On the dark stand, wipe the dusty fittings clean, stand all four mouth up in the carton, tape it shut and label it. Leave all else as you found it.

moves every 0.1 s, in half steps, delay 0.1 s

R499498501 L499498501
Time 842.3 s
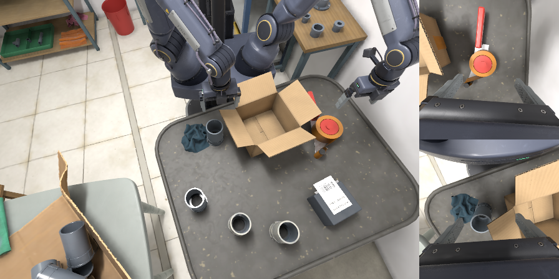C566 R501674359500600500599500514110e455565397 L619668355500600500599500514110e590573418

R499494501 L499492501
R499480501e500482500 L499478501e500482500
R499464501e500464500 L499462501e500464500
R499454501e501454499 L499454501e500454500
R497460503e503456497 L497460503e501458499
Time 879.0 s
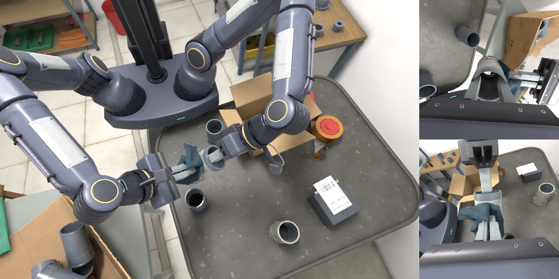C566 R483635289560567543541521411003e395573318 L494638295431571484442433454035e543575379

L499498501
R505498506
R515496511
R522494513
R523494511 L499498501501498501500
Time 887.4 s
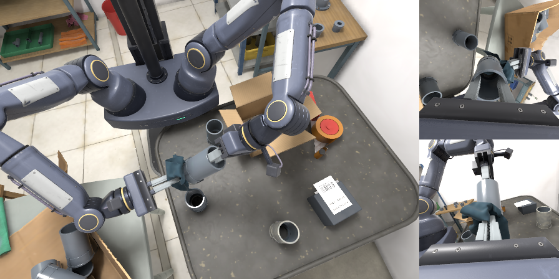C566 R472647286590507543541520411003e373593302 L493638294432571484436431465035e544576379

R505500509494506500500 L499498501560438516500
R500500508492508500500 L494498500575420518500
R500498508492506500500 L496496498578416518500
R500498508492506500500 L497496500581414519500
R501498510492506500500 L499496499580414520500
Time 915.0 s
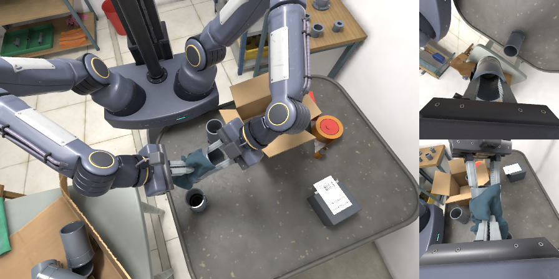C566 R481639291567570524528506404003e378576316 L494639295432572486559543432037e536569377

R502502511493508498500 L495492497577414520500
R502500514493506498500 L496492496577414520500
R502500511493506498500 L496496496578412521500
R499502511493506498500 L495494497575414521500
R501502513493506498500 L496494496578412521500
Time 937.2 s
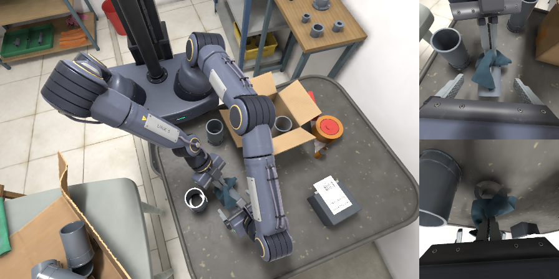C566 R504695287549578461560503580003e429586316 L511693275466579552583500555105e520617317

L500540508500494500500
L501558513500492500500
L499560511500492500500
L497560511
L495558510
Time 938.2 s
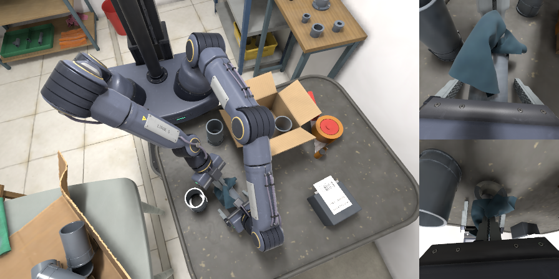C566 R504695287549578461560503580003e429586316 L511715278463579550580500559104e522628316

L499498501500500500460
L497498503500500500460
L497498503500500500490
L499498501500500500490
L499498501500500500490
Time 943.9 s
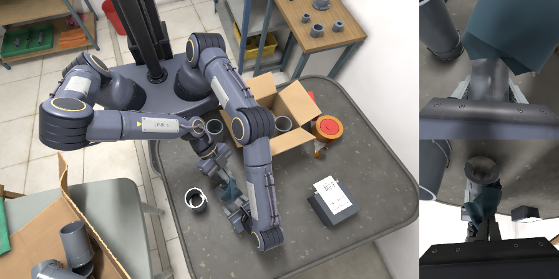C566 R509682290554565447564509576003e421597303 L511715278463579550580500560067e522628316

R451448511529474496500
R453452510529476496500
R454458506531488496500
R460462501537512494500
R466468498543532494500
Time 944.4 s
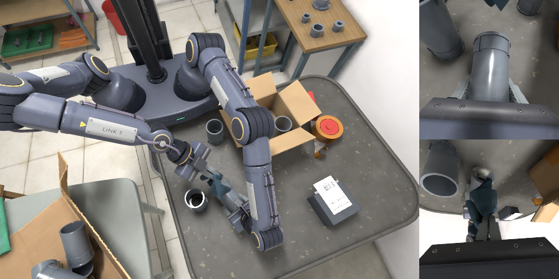C566 R497670291563573475551485585003e397582308 L511715278463579550580500559067e522628316

R466474498547542495500
R465474497548544497500
R463476495548546497500
R468480497543538497500
R480488499526524499500
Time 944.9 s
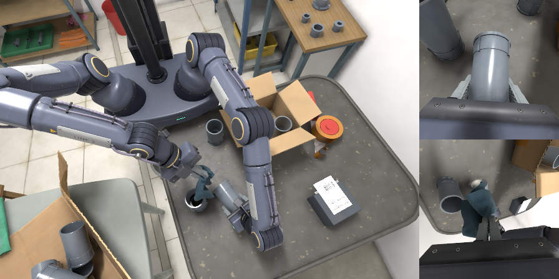C566 R488663290558580483575455548003e386580310 L511715278463579550580500559067e522628316

R493494501 Le483500493
Le474496491
Le469498490
R493494501509508498500 L499484499
R482486498527524497500 L502454490
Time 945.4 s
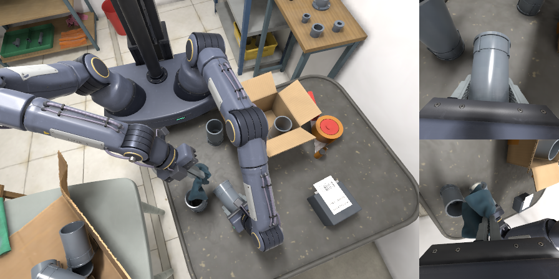C566 R486662290557581485578452540003e383581310 L511715278463579550580500560067e518627315

R469478495540538497500e463510495 L508428482
R465474494545544497500 L513418478
R465474494547544495500 L513430478490502495500
R466474495547544495500 L513456478473504484500e486420518
R466474495547544495500 L514476480455506473500e477382531
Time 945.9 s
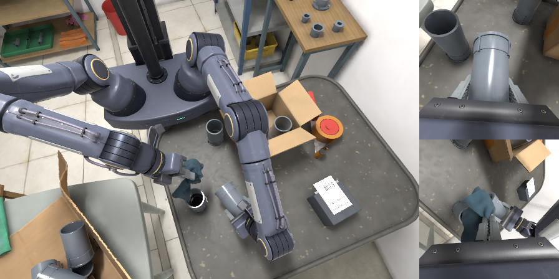C566 R479657288557582496582443491003e375582311 L514699273466582546581501559067e517621315

R466474495545544497500 L515486481445508469500e474376542
R466474495545544497500 L517488477441508467500
R468472494548544497500 L518486476441508467500
R468472494548544497500 L518484476441508467500
R468474494547544495500 L517484474440508466500
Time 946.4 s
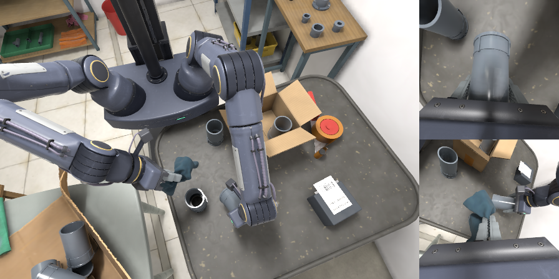C566 R470650287560580507566456439003e367581314 L518696267494600501585505552067e510591326

R468474494545544497500 L517484474440508466500
R468472494545544497500e474502513 L517480474441508467500
R468472494547542495500e475500514 L516480475441508467500
R469472493547544495500e478496517 L514480477440508466500
R475476493538536498500e485494516 L513486478444506467500
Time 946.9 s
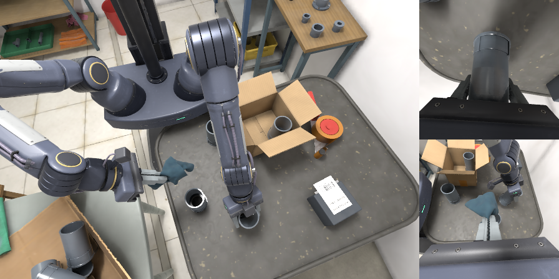C566 R462643284567573514534487407003e361580318 L522692260520584450590504543067e497579333

R486486499521520500500 L514494480451506472500
L511510485464504478500
R503500503 L507530493481502488500
L501540499
L501534501
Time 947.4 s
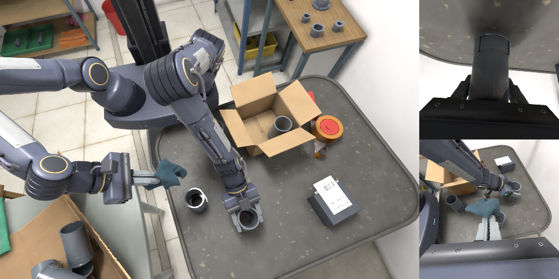C566 R459641284569571515522500402003e359579321 L525695256531559426592500538067e476591325

L500520503500500500533
L500510503
hold
L501500501
hold
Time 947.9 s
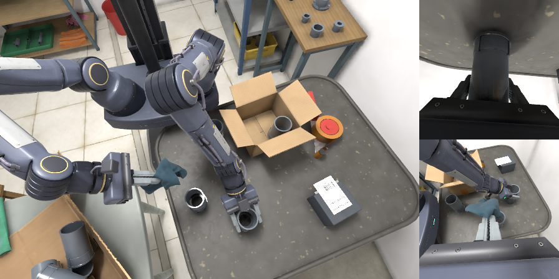C566 R460641284569571515522500402003e359579321 L524699256531559426592500538075e475596322

hold
hold
hold
hold
hold
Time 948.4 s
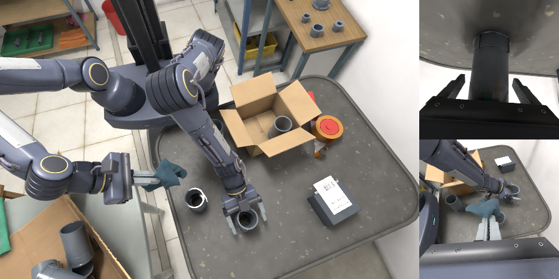C566 R460641284569571515522500402003e359579321 L524699256531559426592500538100e475596322

L503500503
R503498503
hold
hold
hold
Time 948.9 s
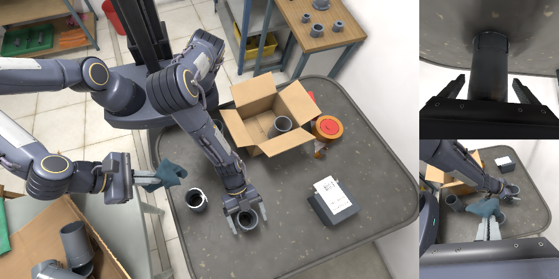C566 R460641284569571515522500402003e359579321 L525700256531559426592500538100e476596322

hold
hold
hold
hold
L495470510521500511500
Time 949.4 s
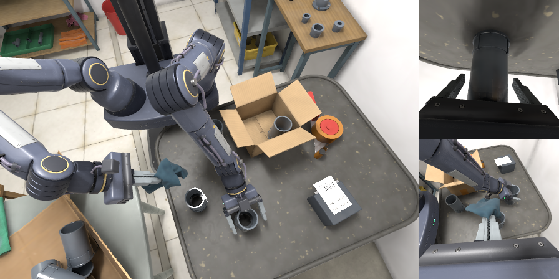C566 R460641284569571515522500402003e359579321 L525700256531559426592500538100e476596322

L490444519544500519460
L493430522555500523460
L497438521560500525460
L501448513561500526500
L500456508565500528460e590512505
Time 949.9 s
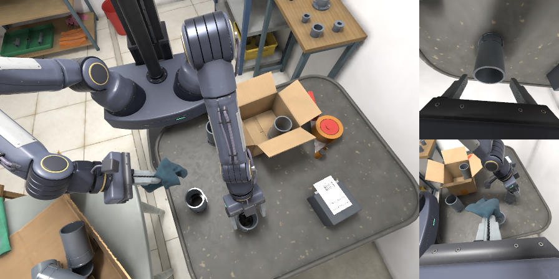C566 R460641284569571515522500402003e359579321 L523687260519588456592500539082e496577335

L497474508565512525460
R499500501 L494490508560530522460
L497502508540528515468
L497502505519516510500
L498500504505504503500
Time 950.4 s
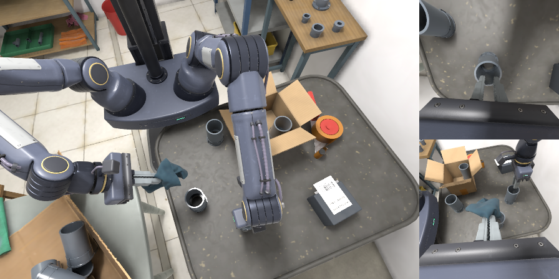C566 R460641284569571515522500402003e359579320 L523683262500600499597500524014e512586331

L500498503
hold
hold
hold
L496520504
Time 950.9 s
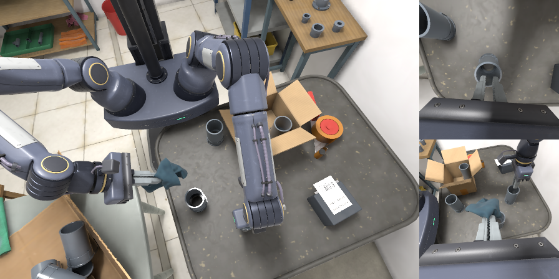C566 R460641284569571515522500402003e359579320 L523683262500600500597500523014e512587330

L494540505
L495552507
L500546503
L500536503
L500524500499500499538
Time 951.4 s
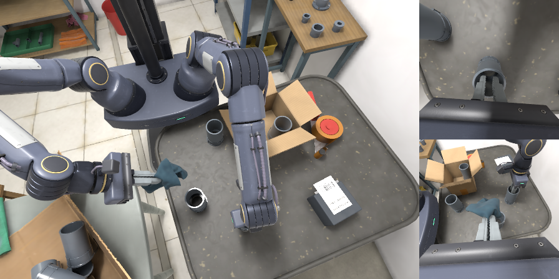C566 R460641284569571515522500402003e359579320 L522694262500600501597500523014e512591327

L499512501
L500506503
hold
hold
hold
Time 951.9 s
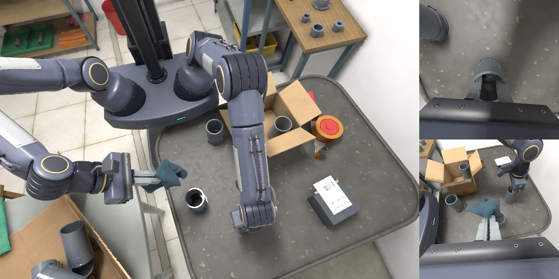C566 R460641284569571515522500402003e359579320 L522696262500600500597500523034e512592326

hold
hold
hold
hold
hold
R490504495512496484500 L499454501
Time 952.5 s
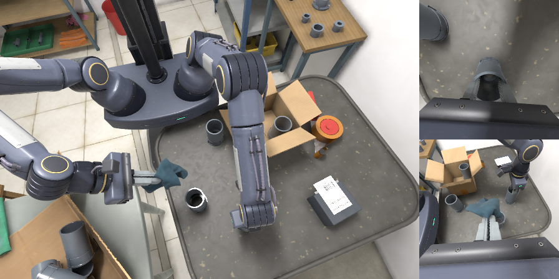C566 R460641284569571515522500402003e359579320 L522696262500600500597500523038e512592326

R481508488523494466500 L497410503499502501500
R473510482529492455500 L493386507498516504500
R474508483529492455500 L488388516498532510500
R474510483529490455500e453618454 L482392524495546512500
R474508483531490456500e463620458 L476402533492554515500
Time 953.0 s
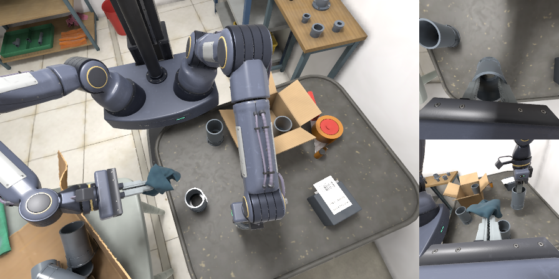C566 R455643280585542532530512405003e349595312 L520674264496600499600505509039e513583334

R473508482531492456500e472622463 L473424532489562518500
R474506483528492459500 L476446530488566519500
R482506489517494474500 L477464526485568519500
L476468527482566516500
L476472530479566516500
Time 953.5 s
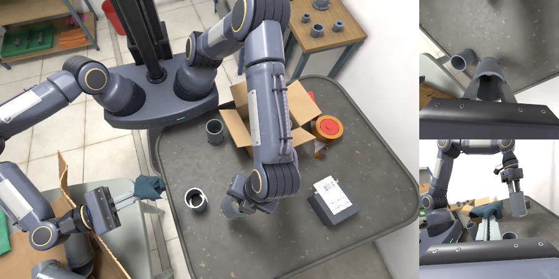C566 R449645275590506543541520411003e342622304 L513658271478598495586517453039e521575347

L476472533476566516500
L476472533474566516500
L474472531472564514500
L473472530471562515500
L473472532467564517500
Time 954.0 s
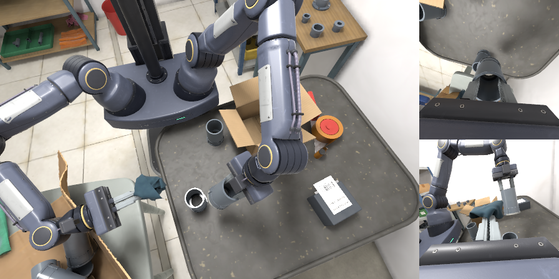C566 R449645276590506543541520411003e342622304 L507652279462592491543510410039e528572358

L474472531464562514500
L474472531463560512500
L473472532460558512500
L474472534458558513500
L476472533457556512500
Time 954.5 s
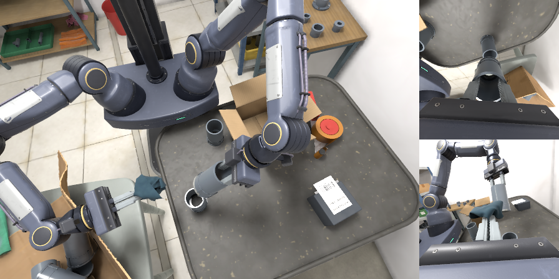C566 R449645276590506543541520411003e342622304 L500645287445583487492479403039e533571368

R504498504 L474470531454554512500
R526500514 L474470531451554511500
R551502527 L476472530453550510500
R566504535 L486482520470530505500
R562502533 L495492510489512502500
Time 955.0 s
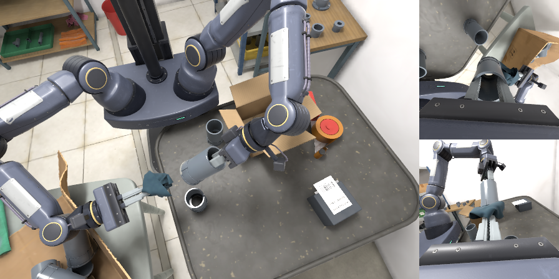C566 R456646279590506543541520411003e344622303 L494638294432571485456443431034e536570376

R537502520 L500498503499502501500
hold
hold
hold
R500498503
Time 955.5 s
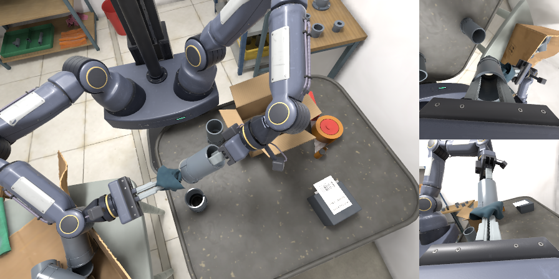C566 R462646282590506543541520411003e348622301 L494638294431571485455441433034e536570378

hold
hold
hold
hold
R518500511
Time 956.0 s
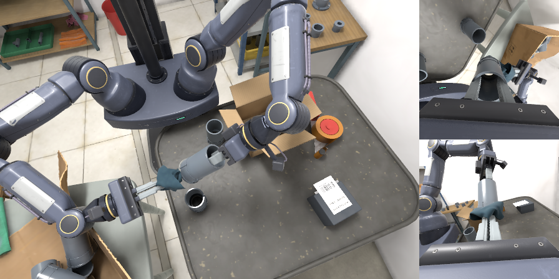C566 R463646282590506543541520411003e348622301 L494638294431571485455441433034e536570378

R536500519e516512488
R545502524
R540502521
R532500517
R519500512
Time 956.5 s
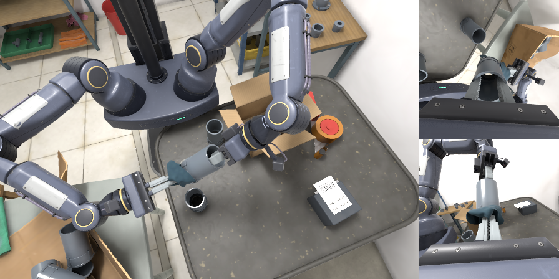C566 R471647286590506543541520411003e352624298 L494638294431571485455441433034e536570378

R511500509
hold
hold
hold
hold
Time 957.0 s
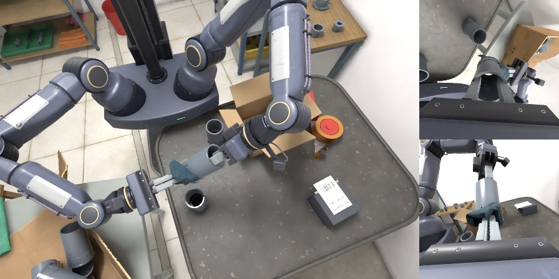C566 R473647287590506543541520411003e353624297 L494638295432571485454442433034e536570378

L493496501507492505500
R501496504497502500500 L493496501529468509500
R501496507496506498500 L494498500547448514500
R500496508493506498500 L494498500557440516500
R501498510493506498500 L494498500559438517500
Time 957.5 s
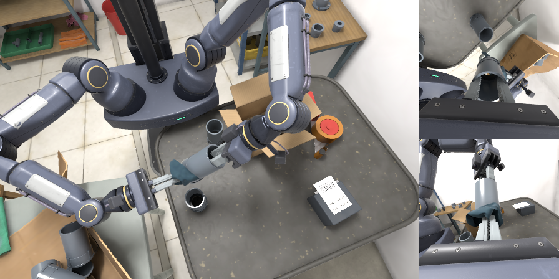C566 R473647287591507540538518409003e352624298 L494638295432572485476459412034e535569377

R502498509493506498500 L494496500557436516500
R502498509495506497500 L494496500557436516500
R501496510493506498500 L493496498559436515500
R501498510493506498500 L495496497557436516500
R502498509493504498500 L495496497557434516500
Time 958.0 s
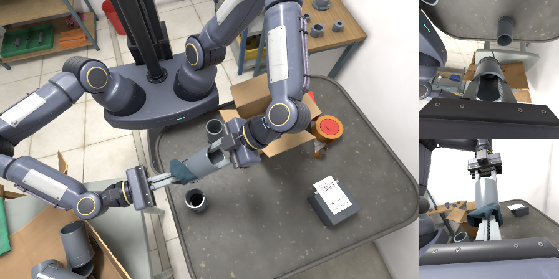C566 R473647288594508534533512406003e349624300 L494638295432572486529509405038e532567377

R502498509494504500500 L494496500559434517500
R502498509494506500500 L494496500559436517500
R502498511493506498500 L496498498557436516500
R501498510495506497500 L495498497560434516500
R501498507493506498500 L494498500557436516500
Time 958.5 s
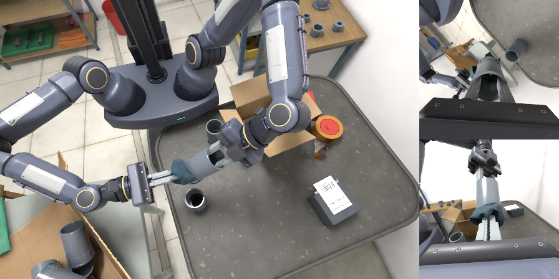C566 R472647289595509528528506404003e346624301 L494638295432572486568555452034e530566376

R502496509493506498500 L494498500557438516500
R502496509493506498500 L494498500557438516500
R501498507493506498500 L494496500557436516500
R501498507493506498500 L494496500557436516500
R502498509493506498500 L496498501560436516500
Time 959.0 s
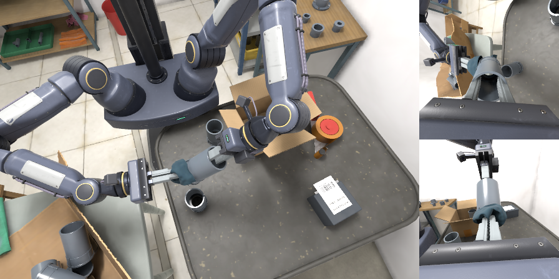C566 R472647289597509522522501403003e344625303 L494638295432571485567570525034e527565375

R501498507493506498500 L497498500559438515500
R501498507495506497500 L496498498559436515500
R501498507495506497500 L496496501557438516500
R500498506493506498500 L497498503557438516500
R501498507493506498500 L496498501559438515500
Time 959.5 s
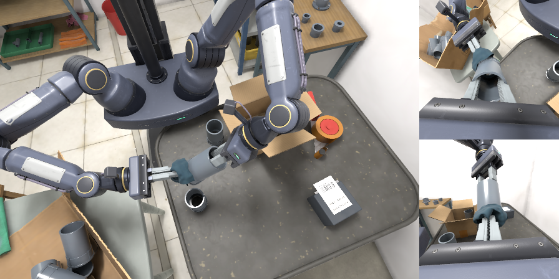C566 R472647290598508516517495402003e341627304 L494638295432571485528545585036e525564375

R500498506493506498500 L496498501559438515500
R501498504494506500500 L499496501557438516500
R501498504494506500500 L499498501557438516500
R503498506493508498500 L499498501559438515500
R500500506493508498500 L497498503560438516500
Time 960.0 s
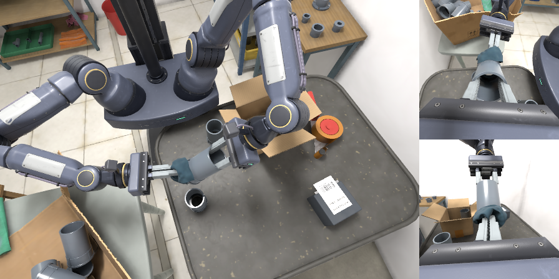C566 R472647291599508511512489401003e340628305 L494638294432571485474496596038e523563374

R500500506493506498500 L497496503560438516500
R500500506493506498500 L496498501559440515500
R503498506493506498500 L497498500559438515500
R503498506493506498500 L497498500559438515500
R503498506493506498500 L497498503557438516500
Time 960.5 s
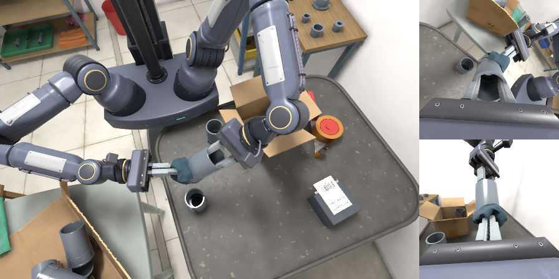C566 R472647292600507504505483402003e338632306 L494638294432571485434448554036e521563373

R501500507493506498500 L496498501557438516500
R501498504496506498500 L496498501550446514500
R503500506497504500500 L496496501529470509500
L496496501510490505500
hold
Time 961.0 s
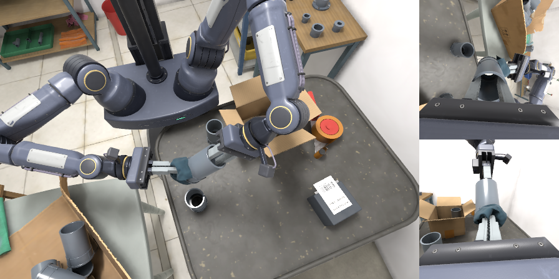C566 R472647292600507499501479402003e337635307 L494638294432572485428431500034e519562373

hold
hold
L496498504
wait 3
R503498500
hold
hold
R464502502
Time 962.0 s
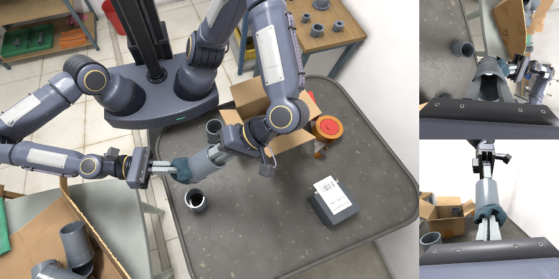C566 R472647292600507499501479402003e337634307 L494638294432571485428431500034e519562373

R425504500
R402504499 L497498503
R404504500
R405506499e440500580
R412506498e449500575
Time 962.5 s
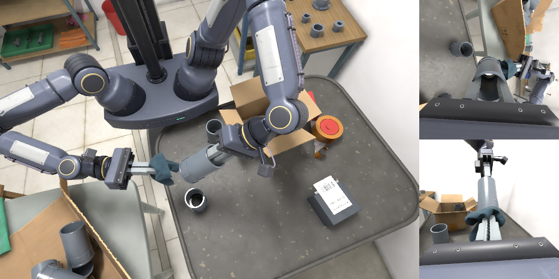C566 R455648292600507499501479402003e324632320 L493638295431571485428430501034e519562373

R443502500e470498548
R477500502e492496518
R499500501
hold
R500498503499500499500
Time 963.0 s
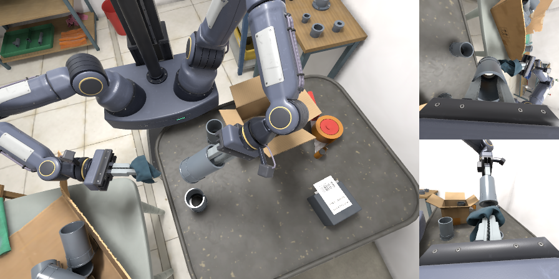C566 R443649292600507500501479402003e317632331 L494638294431571485428430501034e519563373

hold
hold
hold
hold
hold
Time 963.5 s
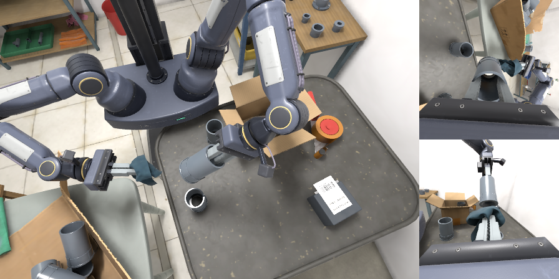C566 R443649292600506500501479402003e317632331 L493638294431571485428430501034e519563373

hold
hold
hold
hold
hold
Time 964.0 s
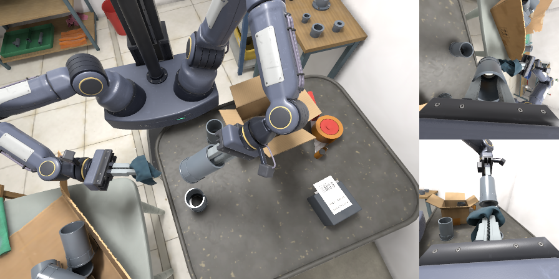C566 R443649292600506500501479402003e317632331 L493638294431571485428430501034e519563373

hold
hold
hold
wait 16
L504498504496502498500
L517502519482520489500
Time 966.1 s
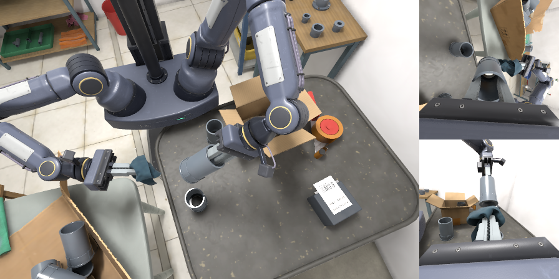C566 R443649292600506500501479402003e317632331 L494638294431571485428430501034e519563373

L534506534467542476500
L543508542461554471500
L546508545459558469500
L546510545462558472500
L544508544463558471500
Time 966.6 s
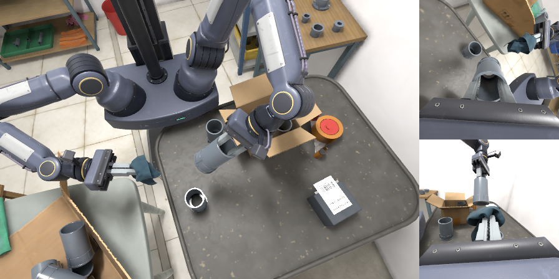C566 R443649292600506500501479402003e317632331 L503640303442581487425454548036e520561380

R500498500 L546510545466562471500
L544508544469562471500
L543508542472564474500
L543508542474566475500
L544508544476566473500
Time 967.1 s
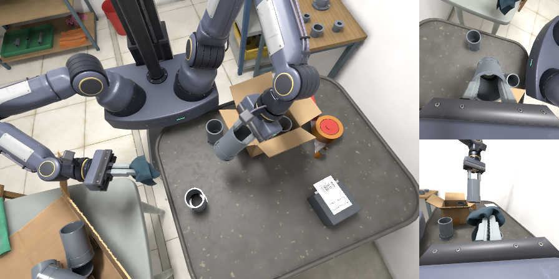C566 R443649292600506500501479402003e317632331 L514643314458590491458490590038e520560389

L546508545477568472500
L544508544480568475500
L544512544484570476500
L544516544487570477500
L544522544489572475500
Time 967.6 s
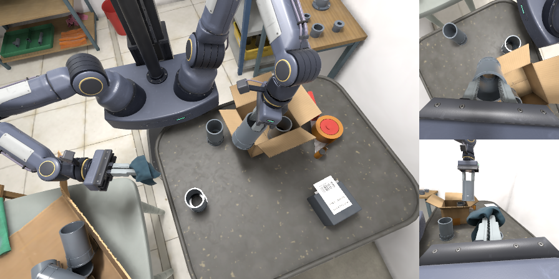C566 R443649292600506500501479402003e317632331 L526646325475597495519510598039e518560397

L546526545491572475500
L544530544494572478500
L543536542497572479500
L539544538500570479500
L531560531501554483500
